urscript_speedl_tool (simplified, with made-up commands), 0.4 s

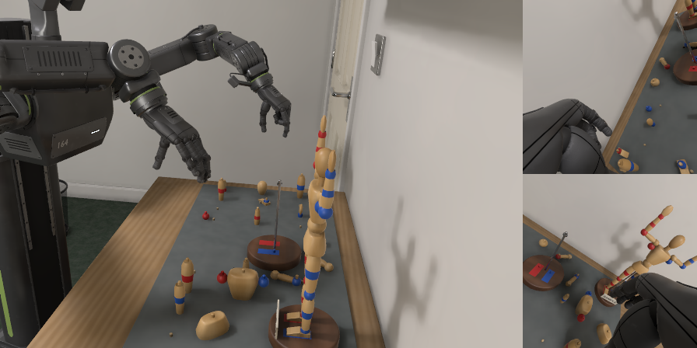R -127 296 729, 0 100 0, 94 0 -33, 81, tips 13 -10 103, 18 89 104, 3 90 105, -11 90 102, -24 88 86. L 55 323 1104, 3 100 6, -86 -1 51, 33, tips 13 -7 105, 13 -70 105, 5 -36 62, -9 -34 56, -18 -33 50. Base. Camera 538, 2 38 93, 100 -6 0

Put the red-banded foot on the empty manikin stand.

right: speedl(in_tool([0.000, 0.000, 0.000, 0.00, 0.00, 0.00]), a=5)
right: rq_move(0)
right: set_thumb([0.000, 0.000, 0.000])
right: set_index([0.000, 0.000, 0.000])
right: set_middle([0.000, 0.000, 0.000])
right: set_ring([0.000, 0.000, 0.000])
right: set_little([0.000, 0.000, 0.000])
left: speedl(in_tool([-0.059, -0.085, 0.094, 0.09, -0.20, 0.64]), a=5)
left: rq_move(175)
left: set_thumb([0.000, -0.002, 0.000])
left: set_index([0.000, 0.004, -0.001])
left: set_middle([0.000, -0.003, 0.000])
left: set_ring([0.003, 0.000, 0.000])
left: set_little([0.002, 0.000, -0.001])
set_base([0.000, 0.000, 0.000])
